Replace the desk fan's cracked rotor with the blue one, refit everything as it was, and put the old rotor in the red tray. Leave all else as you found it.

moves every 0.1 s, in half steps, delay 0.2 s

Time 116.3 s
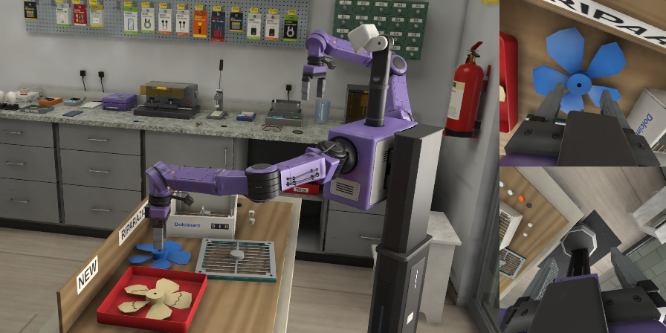C517 R564585750500600500566500575094e649554765 L436680608500600500502500600065e516612575

hold
hold
hold
L504510495500500500495
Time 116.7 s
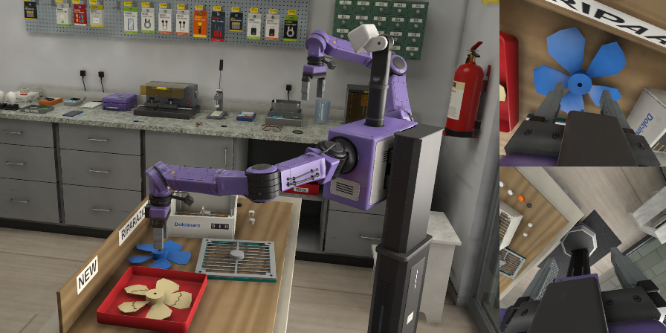C517 R564585750500600500566500575094e649554765 L436680608500600500502500600065e516612574

L504520491
L504530491
L505534494
L505530498
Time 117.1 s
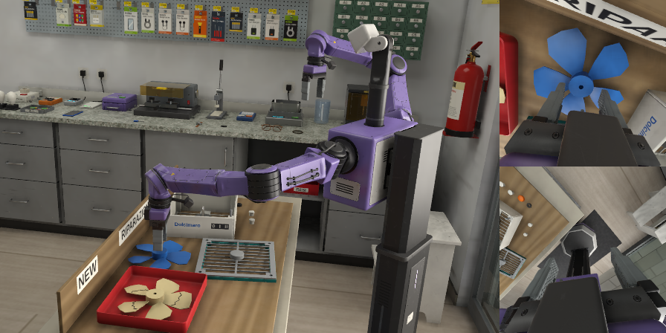C517 R564585750500600500566500575094e649554765 L436683607500600500502500600060e516612575

L507522499
hold
hold
L508500502
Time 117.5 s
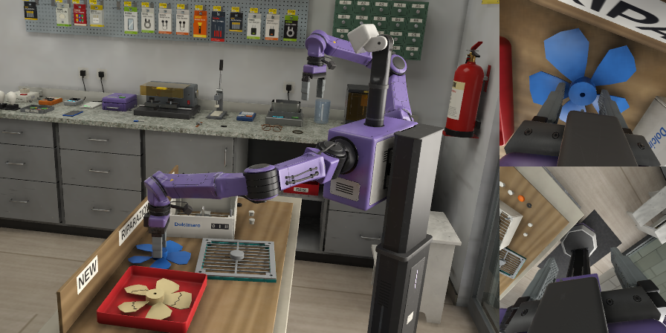C517 R564585750500600500566500575094e649554765 L436687607500600500502500600060e515612575

L508500502501500498460
L508500502501500498460
L509500500501500498460
L509500500500500500490
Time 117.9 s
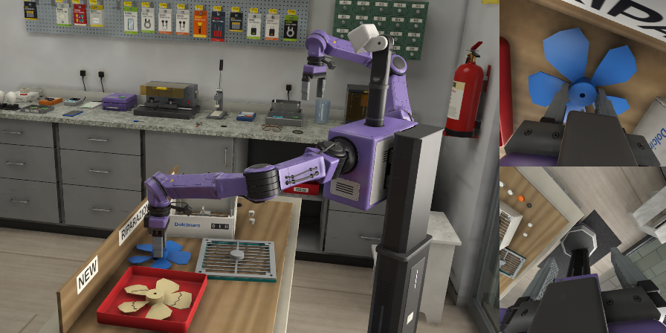C517 R564585750500600500566500575094e649554765 L436687607500600500502500600047e515612576

L509500500500500500490
L508500502500500500490
hold
hold
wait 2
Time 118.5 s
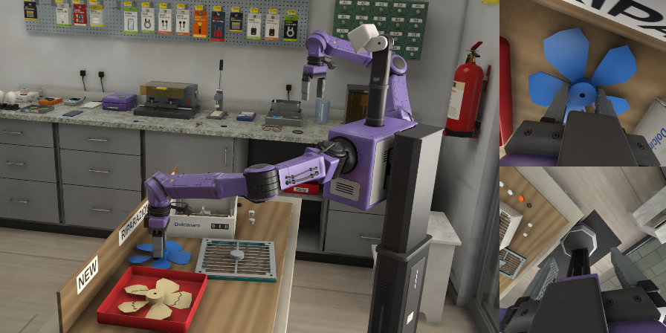C517 R564585750500600500566500575094e649554765 L436687607500600500502500600047e515612576

hold
L508482502
L506462501
L506430501
L507406499
L509386500
L508378502
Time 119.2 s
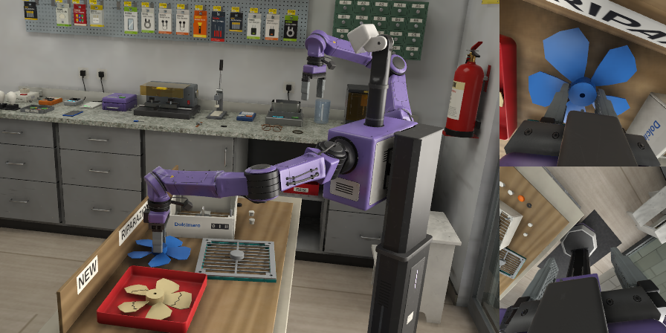C517 R564585750500600500566500575094e649554765 L436679607499600500502500600047e517612574

L509374504
L512378512
L522394537
L534416567
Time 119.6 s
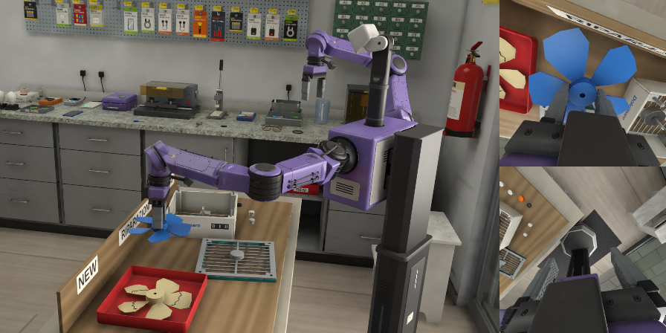C517 R564585750500600500566500575094e649554765 L436657607499600500502500600047e516611574

L544450592
L552478609
L556498615
L556504615
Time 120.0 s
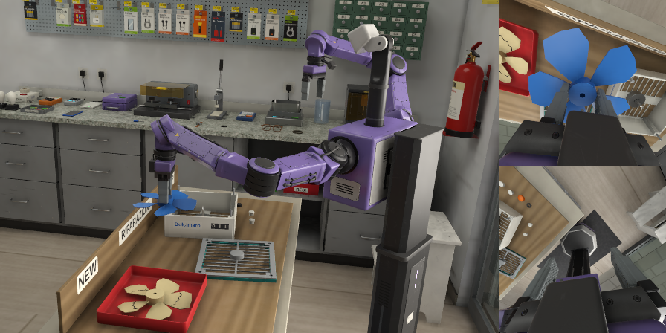C517 R564585750500600500566500575094e649554765 L441644619499600500502500600047e514608577

L556508615
L556512615
L556516615e469480547
L554524614e465486554
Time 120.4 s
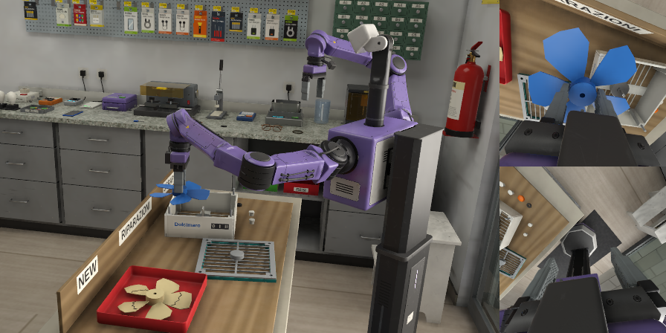C517 R564585750500600500566500575094e649554765 L450645640500600500502500600047e510604582

L551534611e467488555
L549546606
L544562590
L534572572
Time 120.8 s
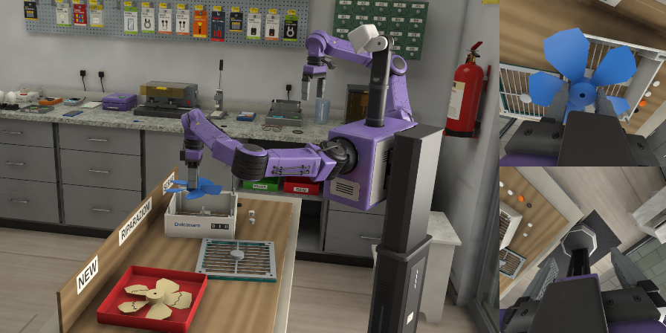C517 R564585750500600500566500575094e649554765 L459650660500600500502500600047e505601591

L523566544
L512552521
L505530507
hold
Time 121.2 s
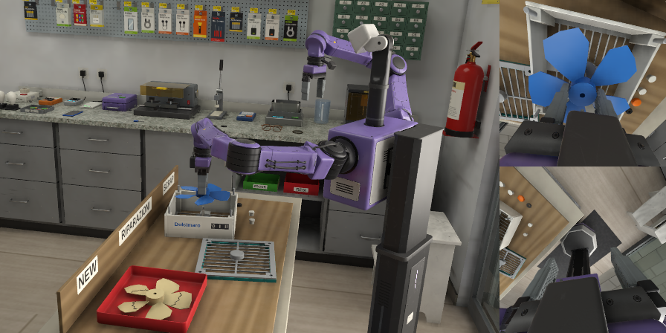C517 R564585750500600500566500575094e649554765 L464661672500600500502500600047e502601597

L504502500
hold
hold
L504510500
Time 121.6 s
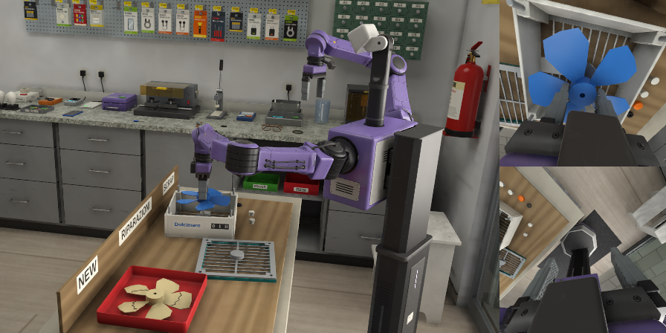C517 R564585750500600500566500575094e649554765 L464664672500600500502500600047e502601597

L504520500
L504530500
L504532502
L504528502
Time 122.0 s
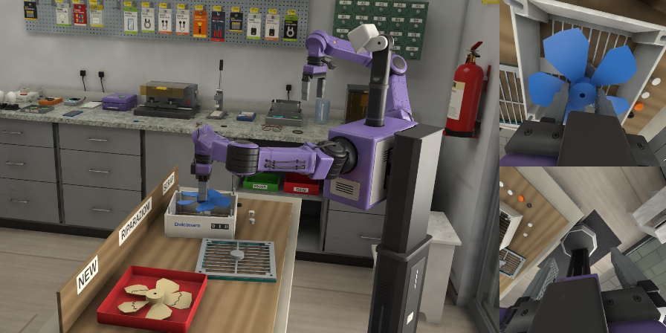C517 R564585750500600500566500575094e649554765 L464666672500600500502500600047e502602597

L504520500
L504510500
hold
hold
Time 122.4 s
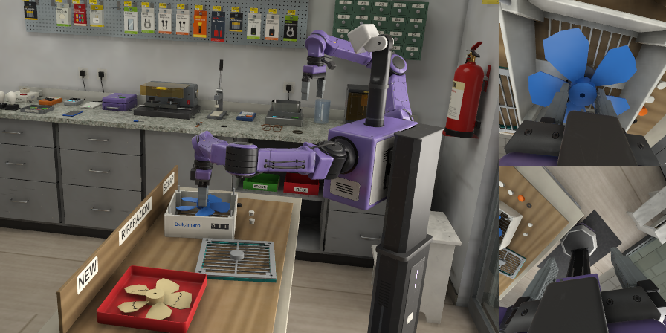C517 R564585750500600500566500575094e649554765 L464671673500600500502500600047e501603597

hold
L504510500
L504522500
L504532500
L504536500
